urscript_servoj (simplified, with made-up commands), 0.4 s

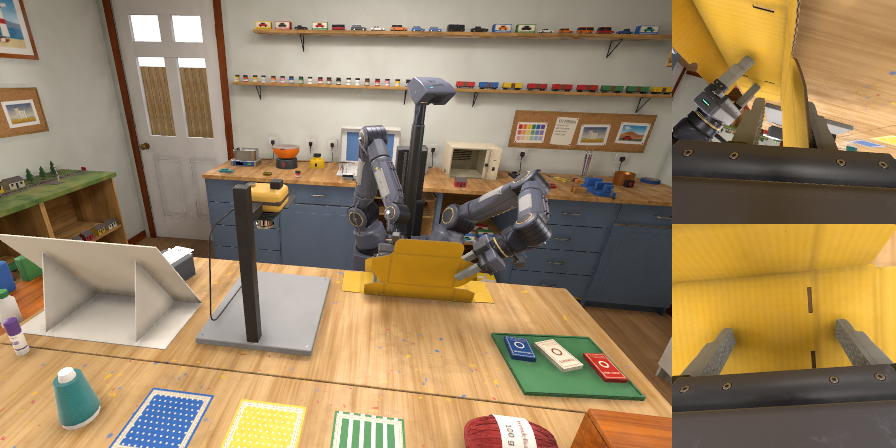R joints -58 27 -37 119 -28 25 46, 444 -82 18, 44 1 -90, 1 -100 0, 110. L joints 18 42 36 68 3 79 107, 540 91 127, -13 -71 -69, 98 0 -19, 41. Torso joints 404. Base. Camera 1434 -185 627, -92 -9 -39, -11 99 3
right: servoj([-1.0183, 0.4750, -0.6531, 2.0790, -0.4939, 0.4380, 0.7946])
right: rq_move(0)
left: servoj([0.3067, 0.7359, 0.6281, 1.1782, 0.0554, 1.3834, 1.8621])
left: rq_move(161)
set_torso([0.404])
set_base([0.000, 0.000, 0.0000])

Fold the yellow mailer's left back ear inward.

right: servoj([-0.9932, 0.4945, -0.6434, 2.0856, -0.4807, 0.4154, 0.7908])
left: servoj([0.5064, 0.6778, 0.6384, 1.3674, 0.0604, 1.2232, 1.5948])
set_torso([0.403])
